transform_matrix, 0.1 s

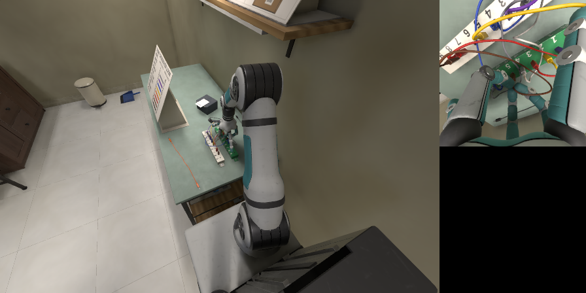R 581 -164 65, 0 -1 -100, 5 -100 1, 4, tips 0 -9 133, 112 -37 130, 7 8 133, -7 9 133, -113 -37 129. Base. Head -25 51. Camera 11 154 780, 57 -27 -78, -42 -91 0
matrix: 0.999 0.055 0.001 0.581 0.055 -0.998 -0.009 -0.164 0.000 0.009 -1.000 0.065; gripper: 0.004; thumb: 0.000 -0.009 0.133; index: 0.112 -0.037 0.130; middle: 0.007 0.008 0.133; ring: -0.007 0.009 0.133; little: -0.113 -0.037 0.129
base: 0.000 0.000 0.000
head: -0.438 0.893

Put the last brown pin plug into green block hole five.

matrix: 0.999 0.054 0.003 0.581 0.055 -0.999 -0.001 -0.165 0.003 0.002 -1.000 0.065; gripper: 0.000; thumb: 0.000 -0.004 0.133; index: 0.113 -0.037 0.129; middle: 0.003 0.003 0.134; ring: -0.003 0.005 0.133; little: -0.112 -0.036 0.129
